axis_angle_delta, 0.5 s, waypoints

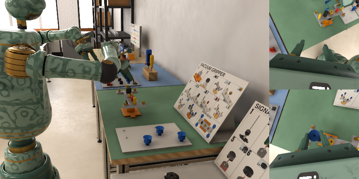R 575 43 181, 55 20 -81, 33 -94 0, 36. L 425 258 237, 44 -46 -77, -72 -70 1, 64. Base. Camera 151 -1218 555, 32 89 -32, 94 -34 0

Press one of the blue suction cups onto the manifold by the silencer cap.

right position: 0.7 1.2 -1.6; rotation: 0.66 -0.73 0.18 0.5; gripper: 2.6
left position: 0.0 -0.1 0.1; rotation: -0.87 0.38 0.32 0.2
base: 0.0 0.0 0.0
